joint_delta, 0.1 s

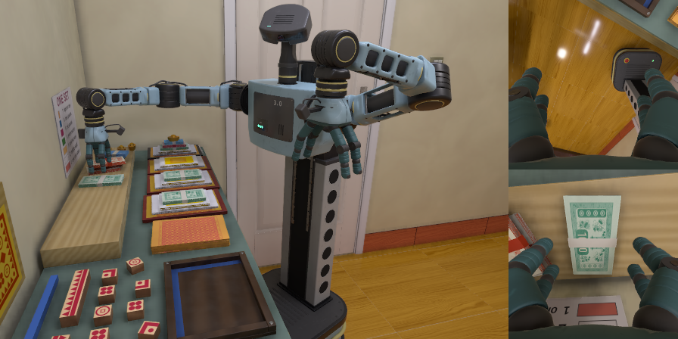R joints 91 42 -85 59 87 -95 -44, 593 -333 67, 0 0 -100, 47 88 0, 90, tips 19 -53 131, 19 53 131, -19 53 131, -19 -53 131. L joints 11 112 9 103 -63 104 -75, 367 435 236, 0 0 -100, 0 -100 0, 112, tips 19 66 131, 19 -66 131, -19 -66 131, -19 66 131. Torso joints 620. Base. Camera 933 882 472, -60 -72 -34, -77 64 1

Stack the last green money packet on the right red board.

R490501498501497512500501t500500500i500501500m500501500r500499500 L499500500500500500500500 B500500500
